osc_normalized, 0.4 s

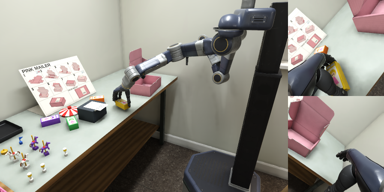R 458 -273 967, 26 2 -97, 96 6 26, 96, tips 15 -12 123, 21 106 124, 4 107 125, -13 106 122, -28 105 102. L 606 308 822, 0 0 -100, -95 31 0, 87, tips 16 6 124, 20 -97 126, 4 -96 125, -13 -96 122, -28 -94 108. Base. Camera -23 1152 1324, 45 -79 -41, -87 -49 -2

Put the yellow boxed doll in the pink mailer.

[0.000, 0.000, 0.000, 0.000, 0.000, 0.000, -1.00, 0.000, 0.000, 0.000, 0.000, 0.000, 0.000, 0.000, 0.000, 0.000, 0.000, 0.000, 0.000, 0.000, 0.000, 0.000, 0.000, -0.005, 0.184, 0.000, 0.000, 0.000, -0.50, 0.000, 0.000, 0.000, 0.000, 0.000, 0.000, 0.000, 0.000, 0.000, -0.001, -0.006, -0.004, 0.000, 0.000, 0.000, 0.000, 0.000, 0.000]
